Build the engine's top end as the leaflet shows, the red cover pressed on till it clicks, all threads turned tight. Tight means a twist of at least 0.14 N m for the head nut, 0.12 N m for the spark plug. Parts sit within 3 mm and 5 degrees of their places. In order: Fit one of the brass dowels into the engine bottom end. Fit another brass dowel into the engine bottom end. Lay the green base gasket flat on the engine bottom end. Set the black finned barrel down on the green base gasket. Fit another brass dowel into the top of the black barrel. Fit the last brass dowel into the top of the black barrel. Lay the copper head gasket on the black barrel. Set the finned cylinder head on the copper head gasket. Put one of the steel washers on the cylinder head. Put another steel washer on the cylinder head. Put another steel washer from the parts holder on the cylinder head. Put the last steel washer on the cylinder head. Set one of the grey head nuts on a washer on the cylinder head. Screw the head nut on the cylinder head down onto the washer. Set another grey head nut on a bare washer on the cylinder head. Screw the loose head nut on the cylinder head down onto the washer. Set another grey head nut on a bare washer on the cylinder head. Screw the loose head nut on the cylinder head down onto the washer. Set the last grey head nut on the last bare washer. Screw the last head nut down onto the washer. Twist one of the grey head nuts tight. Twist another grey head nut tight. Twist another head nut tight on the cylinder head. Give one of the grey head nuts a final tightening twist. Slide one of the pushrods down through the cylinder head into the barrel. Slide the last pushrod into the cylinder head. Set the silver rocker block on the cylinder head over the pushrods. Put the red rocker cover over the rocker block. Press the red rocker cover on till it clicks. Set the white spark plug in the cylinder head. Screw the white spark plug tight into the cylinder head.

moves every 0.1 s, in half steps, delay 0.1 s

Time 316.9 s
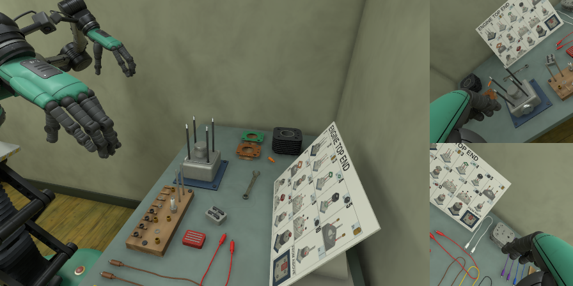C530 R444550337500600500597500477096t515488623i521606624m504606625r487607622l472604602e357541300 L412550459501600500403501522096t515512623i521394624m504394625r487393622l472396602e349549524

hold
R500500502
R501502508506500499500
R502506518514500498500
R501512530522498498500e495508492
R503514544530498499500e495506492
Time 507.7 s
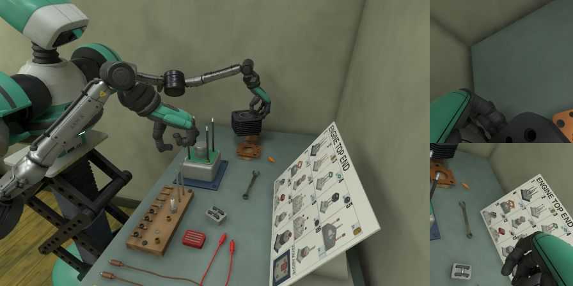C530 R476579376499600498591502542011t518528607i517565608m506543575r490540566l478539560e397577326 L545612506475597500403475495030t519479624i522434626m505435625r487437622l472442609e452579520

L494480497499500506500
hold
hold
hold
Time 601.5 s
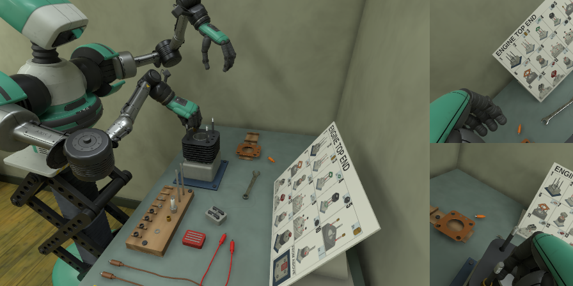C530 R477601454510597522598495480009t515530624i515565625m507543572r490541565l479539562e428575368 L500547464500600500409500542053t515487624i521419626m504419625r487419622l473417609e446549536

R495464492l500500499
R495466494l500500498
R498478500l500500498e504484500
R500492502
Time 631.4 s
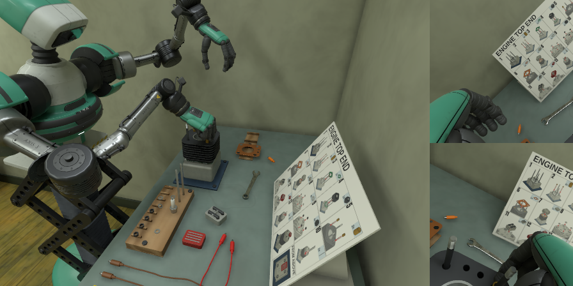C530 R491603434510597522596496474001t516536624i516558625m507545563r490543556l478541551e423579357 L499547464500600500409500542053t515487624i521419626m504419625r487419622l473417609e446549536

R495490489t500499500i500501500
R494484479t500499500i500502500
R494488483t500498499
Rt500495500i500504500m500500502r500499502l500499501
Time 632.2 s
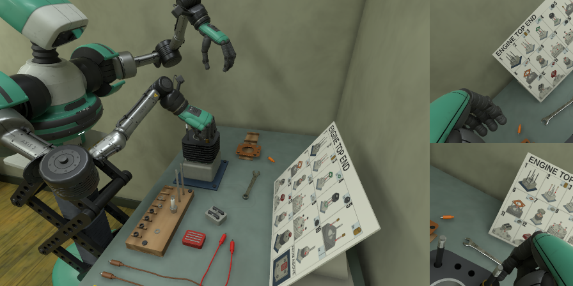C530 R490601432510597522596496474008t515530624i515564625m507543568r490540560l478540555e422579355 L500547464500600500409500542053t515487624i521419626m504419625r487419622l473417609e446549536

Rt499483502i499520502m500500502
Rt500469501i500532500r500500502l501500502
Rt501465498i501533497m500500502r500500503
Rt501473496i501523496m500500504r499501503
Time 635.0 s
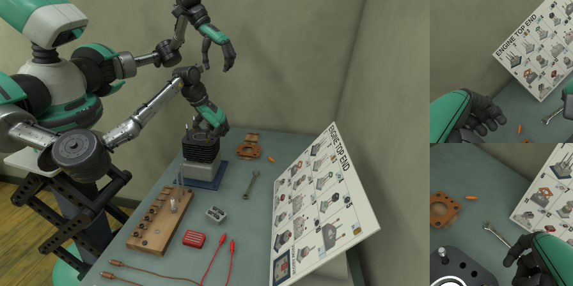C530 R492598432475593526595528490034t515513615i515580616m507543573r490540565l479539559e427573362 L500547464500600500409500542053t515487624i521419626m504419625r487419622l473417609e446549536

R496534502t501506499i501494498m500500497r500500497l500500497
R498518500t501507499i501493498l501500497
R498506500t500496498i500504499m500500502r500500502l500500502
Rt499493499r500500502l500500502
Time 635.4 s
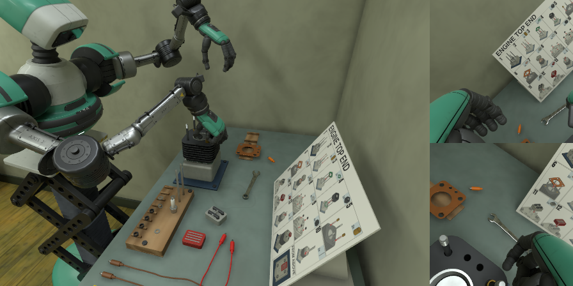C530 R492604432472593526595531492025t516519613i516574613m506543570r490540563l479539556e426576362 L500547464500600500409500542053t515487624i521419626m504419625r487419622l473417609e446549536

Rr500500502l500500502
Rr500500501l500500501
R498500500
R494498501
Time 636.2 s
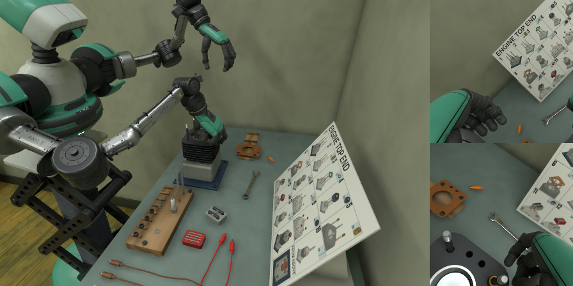C530 R490604433473593526595530492036t515511613i515582613m506543574r490540566l478539559e425577361 L500547464500600500409500542053t515487624i521419626m504419625r487419622l473417609e446549536

R492500501
R492498499
R492500501
R492500501
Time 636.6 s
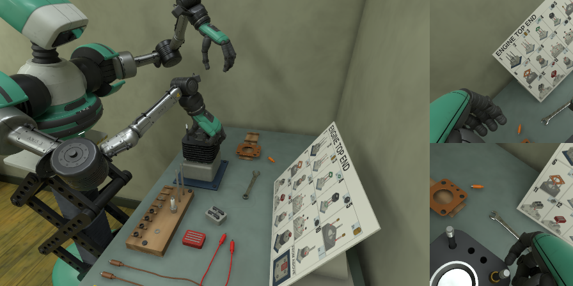C530 R489604433473593526595530491037t515511613i515584613m506543574r490540566l478539559e425577361 L500547464500600500409500542053t515487624i521419626m504419625r487419622l473417609e446549536

R490500501
R490500501
R500500500500500500500i500495501
Ri500494501
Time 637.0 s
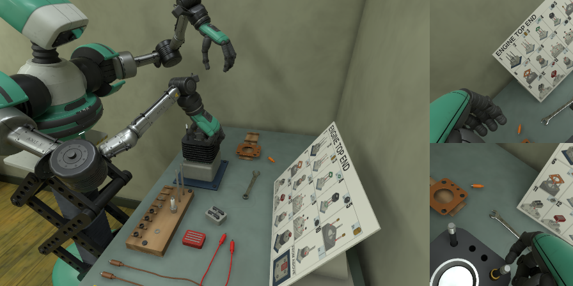C530 R488604433473593526595530491038t515511613i515586613m506543574r490540566l478539559e425578360 L500547464500600500409500542053t515487624i521419626m504419625r487419622l473417609e446549536

Ri500494500
hold
Ri500495499
hold
hold
hold
Ri501495500
hold
Ri501495499
Ri501494499
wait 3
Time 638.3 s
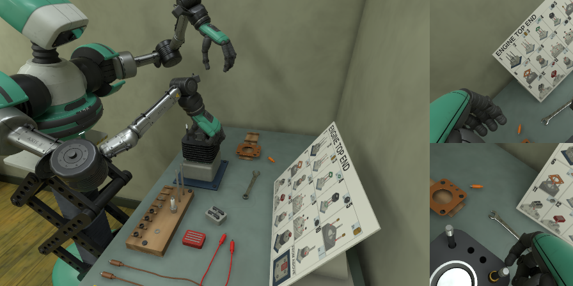C530 R489604432473593526595530491036t515511613i515583613m506543574r490540566l478539559e425578360 L500547464500600500409500542053t515487624i521419626m504419625r487419622l473417609e446549536

hold
hold
Ri501494499
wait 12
Ri501493499
hold
hold
hold
hold
hold
hold
hold
hold
hold
hold
Ri502493499
hold
hold
hold
hold
Ri501493499
hold
hold
hold
hold
Ri500493500
hold
Ri500493499
R496496502t501504494i500497499
R500486500500500496500t502510494i500499500
R502480498499500488500t502511495i501500500
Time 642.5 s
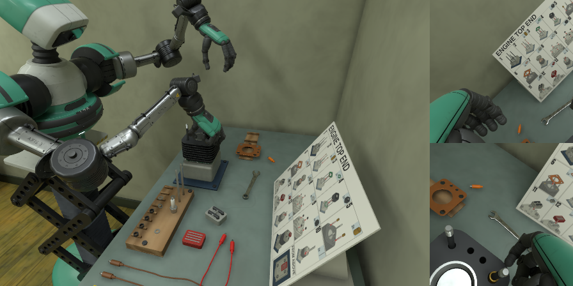C530 R489604432473593526595530491035t515512612i515582614m506543574r490540566l478539559e425578360 L500547464500600500409500542053t515487624i521419626m504419625r487419622l473417609e446549536

R503486494499500476500t501511498i500501500
R501498494499500470500t501509499i500501500
R499504494499500470500t499498499i500497499m500500499r500500499
R498504498499498474500t499493500i500499498m500501500r500501500
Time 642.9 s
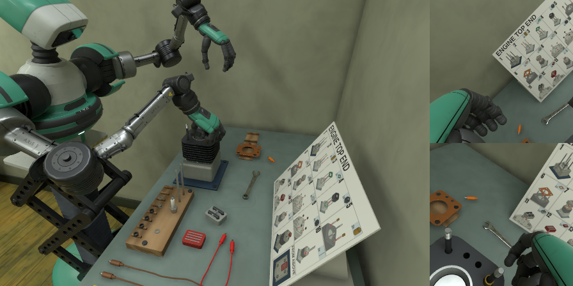C530 R490602431487596525598516491022t517525606i515582613m506543574r490540566l478539559e423578357 L499547464500600500409500542053t515487624i521419626m504419625r487419622l473417609e446549536

R496506500498498480500t500498500i501494494
R496504500499500488500t502507500i502490495m500500501r500500501
R498502502499500494500i502490497
Rt501506500i501491499
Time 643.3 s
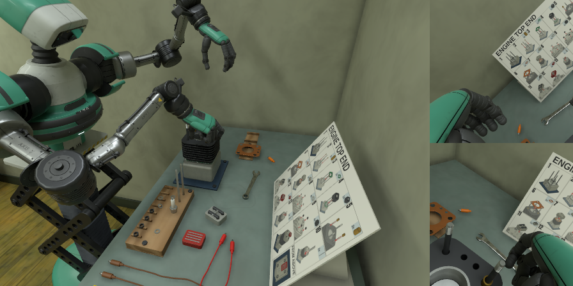C530 R490603431501597524600501491021t517523606i516576608m506544574r490541566l478539560e420581353 L499547464500600500409500542053t515487624i521419626m504419625r487419622l473417609e446549536

hold
Rt499496501i500495500
Rt499494499i500497499m500500499r500500499
Rt500499498i501494498m500500497r500500497l501500498
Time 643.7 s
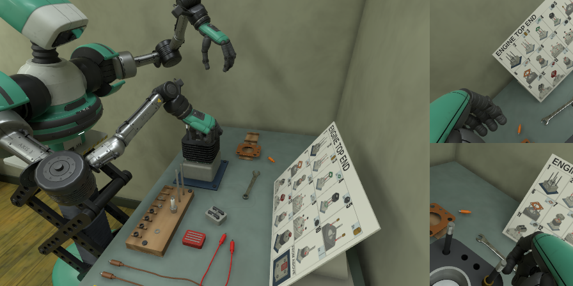C530 R490603431502597523600500491011t517529607i517567608m506543575r490540566l478539560e420581353 L500547464500600500409500542053t515487624i521419626m504419625r487419622l473417609e446549536

Rt500503500i500499500m500500499r499500500l501500500
R501502508t500502500i500499500r499500500
R500506518500500502500t500500501i500502501m500500502r500500501l500500501
R500512520t501500500i500499500m500500501
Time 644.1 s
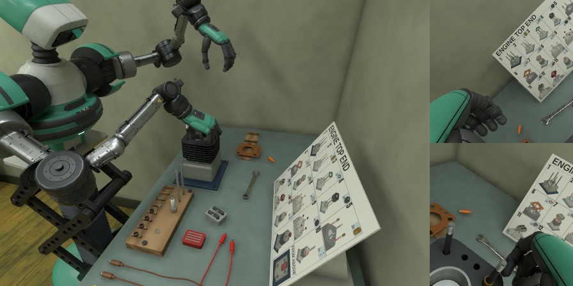C530 R490603432502597523600500491010t517528606i518564607m506543573r490540565l479539559e420581353 L500547464500600500409500542053t515487624i521419626m504419625r487419622l473417609e446549536

R501514512t500503499i500497499m500500499r500500499l500500499
Rt500501500i500500501m500500501r500500501l500500501
R500502500t500501501m500500501l500500501
Rt500500501r500500501l500500501
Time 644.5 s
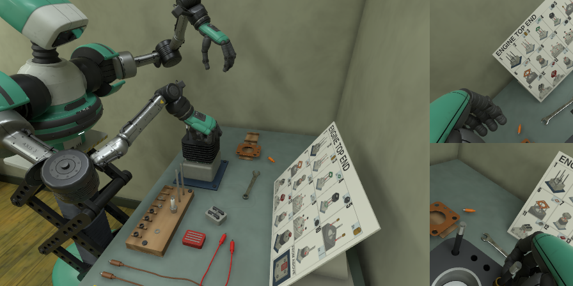C530 R490606435501597523600501492008t517529606i518562607m506543573r490540565l479539559e421582356 L500547464500600500409500542053t515487624i521419626m504419625r487419622l473417609e446549536

Ri500501500
Rt500502500i500497500
Rt500505500i500495500
R500498500i500495500
Ri501495500
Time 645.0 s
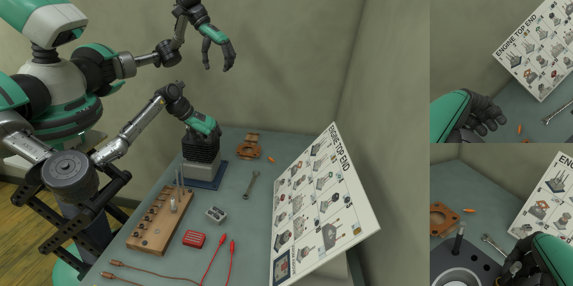C530 R490606435501597523600501492006t517531607i518562608m506543575r490540566l478539560e421582356 L500547464500600500409500542053t515487624i521419626m504419625r487419622l473417609e446549536

Ri500500499
Rt500502500
Rt500502500
Rt500503500
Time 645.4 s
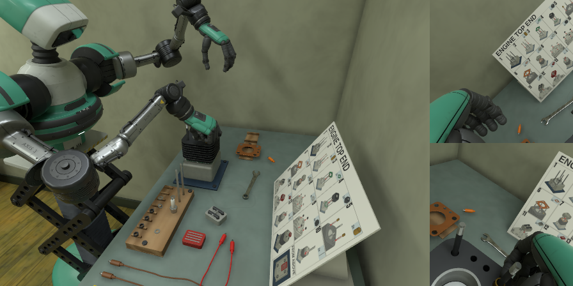C530 R490606435501597523600501491002t517535607i518561608m506543575r490540566l478539560e421582356 L500547464500600500409500542053t515487624i521419626m504419625r487419622l473417609e446549536

hold
Rt500503500
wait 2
Rt500498498i500498499
Rt501505495i502491496m500500497r500500498l501500498
Rt501508494i502489494r500500497
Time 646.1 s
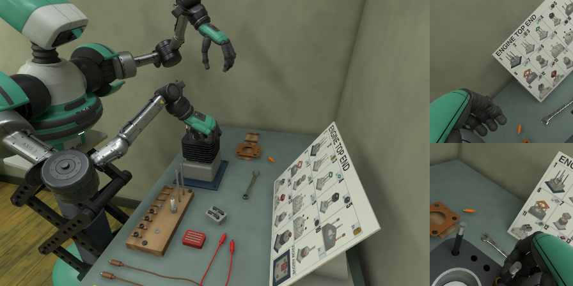C530 R490606435501597523600501491000t517538606i518561608m506543575r490540566l478539560e421582356 L500547464500600500409500542053t515487624i521419626m504419625r487419622l473417609e446549536

Ri502489494m500500497r500500497l501500497
Rt501509495i502489494m500500497r500500497l501500497
Rt502510494i503488493m500500497r500500497
Rt502512493i503486492m500500497r500500497l501500498
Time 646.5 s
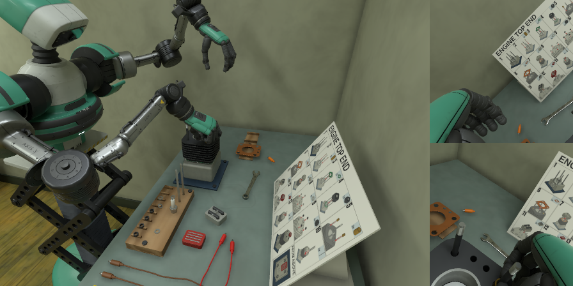C530 R490606434501597523600501491000t518540604i519558607m507543570r490540563l479539556e421582356 L500547464500600500409500542053t515487624i521419626m504419625r487419622l473417609e446549536

Rt502514491i502486491m500500497r500500497l500500498
R498498500m500500497l500500498
R500500496t503516490i503484490m500500497r500501497l500500498
R502500498i502483490m500500497l500501498
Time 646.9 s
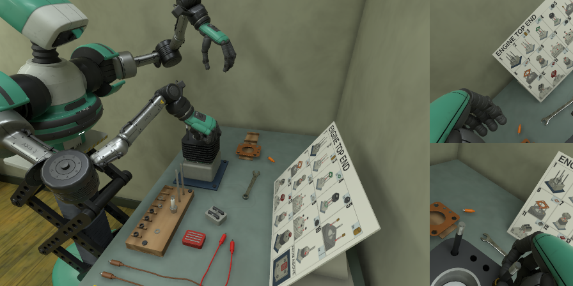C530 R490606434501597523600501491000t518540605i520558607m507543567r490540560l479539554e421582356 L500547464500600500409500542053t515487624i521419626m504419625r487419622l473417609e446549536

Rr500501498
R502502500
R500504502m500501498r500501499l500501499
R498504502
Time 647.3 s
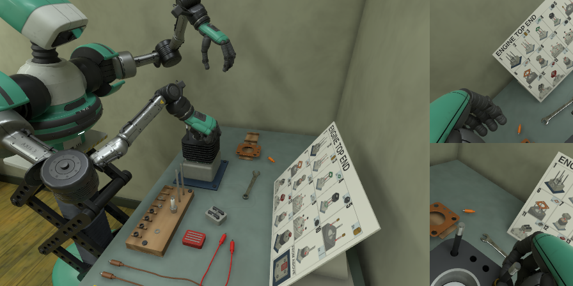C530 R490606434501597523600501492000t518540605i519558607m507543564r490541557l479540552e421582356 L499547464500600500409500542053t515487624i521419626m504419625r487419622l473417609e446549536

R498504500
R498506498m500501500r499501499l500501499
R500506496
R502506498
hold
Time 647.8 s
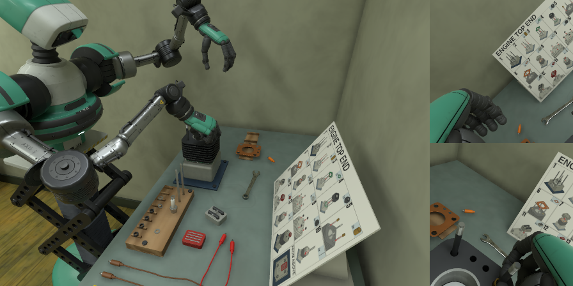C530 R490606434501597524600501492000t518540605i519558607m507545563r490542556l478542551e421582355 L499547465500600500409500542053t515487624i521419626m504419625r487419622l473417609e446549536

R502508502
R500508502
hold
R500508500
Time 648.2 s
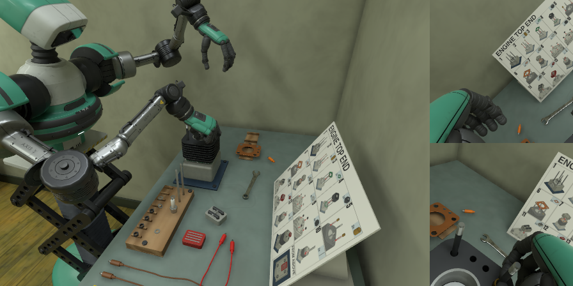C530 R490606434501597524600501491000t518540605i519558607m507545563r490542556l478542551e421582356 L499547464500600500409500542053t515487624i521419626m504419625r487419622l473417609e446549536

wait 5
R500510500
R500516500
R500520500
R500524500
R500528500
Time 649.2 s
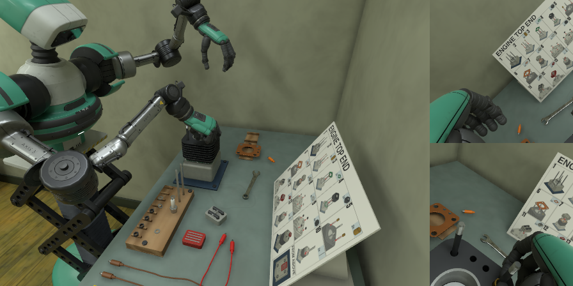C530 R490606434502597524600500492000t518539605i519558607m507545563r490542556l478542551e421582355 L499547464500600500409501542053t515487624i521419626m504419625r487419622l473417609e446549536

R500532500
R498536500
R498540500
R502502500500500502500
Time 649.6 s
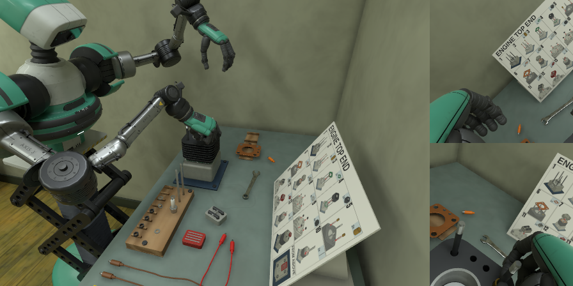C530 R490606434503597524600499492000t518539603i519558606m507545563r490542556l478542551e421583355 L499547464501600500409501542053t515487624i521419626m504419625r487419622l473417609e446549536

hold
R502500502
hold
hold
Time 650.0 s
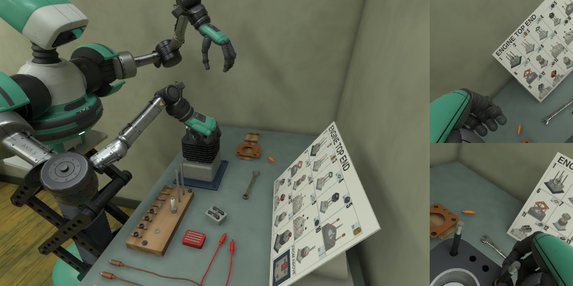C530 R491606434502597524600500492000t518539605i519557607m507545563r490542556l478542551e421583355 L500547464500600500409500542053t515487624i521419626m504419625r487419622l473417609e446549536

hold
R498502500498500502500t501511494i501490494r500501500
Rt500502499i500498499r500501500
Rt500499500i501500500r500499500
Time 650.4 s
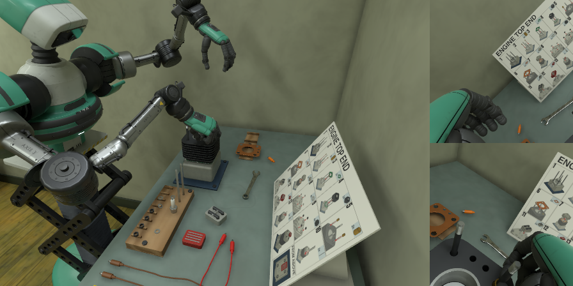C530 R491606434502597524600500492000t517539605i518557607m507545563r490542556l478542551e421583355 L499547464500600500409500542053t515487624i521419626m504419625r487419622l473417609e446549536

R498502500500500502500t500498500i500502500r500499500
Rt500497500i500502500
Rt501496500i500503500
Rt500493502i499506501m500499503r500499502l500499502
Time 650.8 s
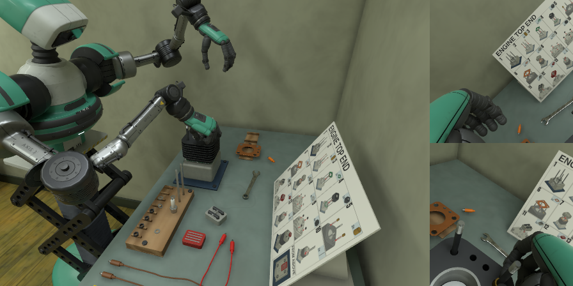C530 R490606434501597524600501491000t517537605i519559607m507545563r490542556l478542551e421583356 L499547464500600500409500542053t515487624i521419626m504419625r487419622l473417609e446549536

Rt500494502i499507501m500499506r500499503l500499503
Ri498507501r500499507l501498506
Rt500498500i499502500m500500506l501499504
R502498496500502498500i500499500m500500505l500500503
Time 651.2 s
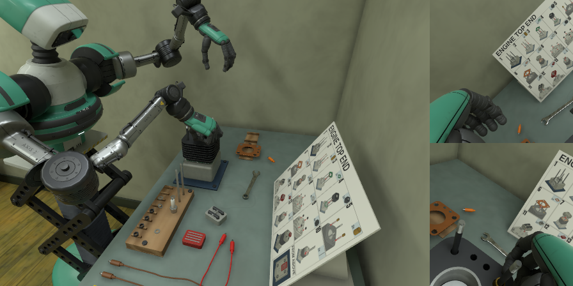C530 R490607434501597524600501491009t518531607i517566608m507544568r490540561l478540555e421583356 L500547464500600500409500542053t515487624i521419626m504419625r487419622l473417609e446549536

R501494488497502494500m500499505r500500502l500500502
R498492484497500494500t500499500r500500502
R499494490500500496500r500500502
Rr500500502l501500501
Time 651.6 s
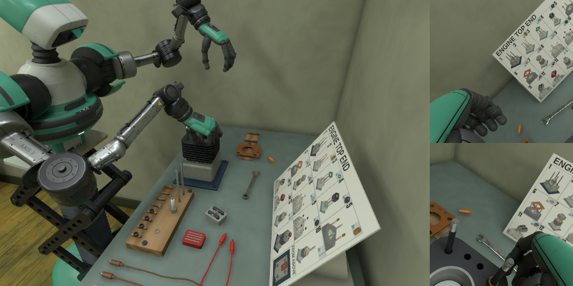C530 R490606432504597522600498491009t518530606i518565608m507543574r490540564l478540558e420583354 L500547464500600500409500542053t515487624i521419626m504419625r487419622l473417609e446549536

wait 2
Rl500499501
Lt500504501i499494501m500509496r500504499
Lt500513501i497485501m501523484r501518491l502513499
Lt500521500i495479499m502532466r502538470l505536487
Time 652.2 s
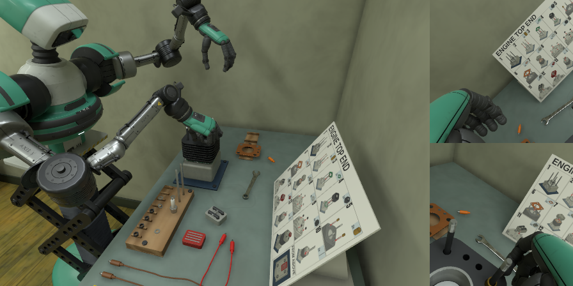C530 R491606432504597523600498491009t518529606i518565608m507543574r490540566l479539559e420583354 L500547464500600500409500542053t515488625i521418626m504421625r487420621l473417609e446549536

Lt500520498i495482497m502527456r503535453l507543465
Lt500513497m502514470r502521459l504528456
Ll502509465
Lm500501494
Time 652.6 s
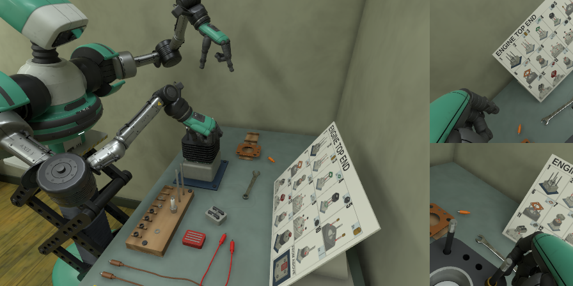C530 R491606432504597523600498491009t518529606i518565608m507543574r490540566l478539559e420583354 L500547464500600500409500542069t515510624i515396624m506456581r490460577l479462578e446549536

Lt500501500r500500498
Lr500499496l500500497
hold
hold
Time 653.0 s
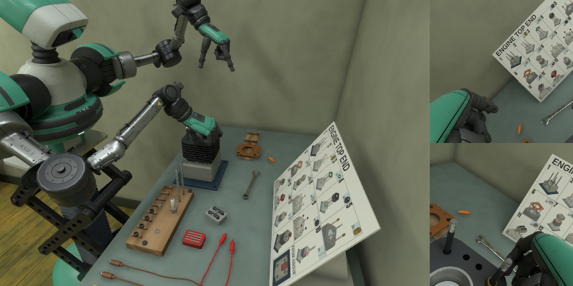C530 R491606432504597523600498491009t518529606i518565608m507543574r490540566l478539559e420583354 L500547464500600500409500542072t515513623i515395624m506457575r490461569l479461561e446549536

L505522508498506502500t500496501i500504501
L512546517498512502500t500490501i500510501
L519572528496518504500t500489501i500511501
L524586534494524505500t500488500i500513496
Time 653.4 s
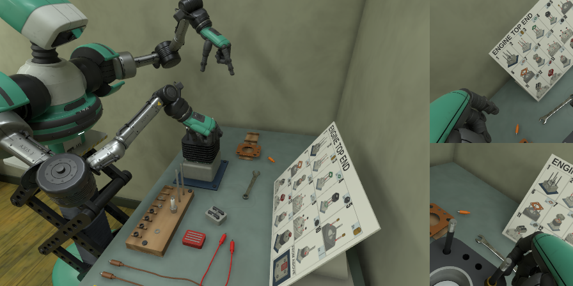C530 R490606432504597523600498491009t518529606i518565608m507543574r490540566l478539559e420583354 L501552466499600499411500546065t515508624i515400625m506457575r490460567l479461559e444552538

L526594535492526505500t500489495i500513489
L528594535494526505500t500488488i501514483
L530596535494524505500t501488483
L530596533494524505500t500494490
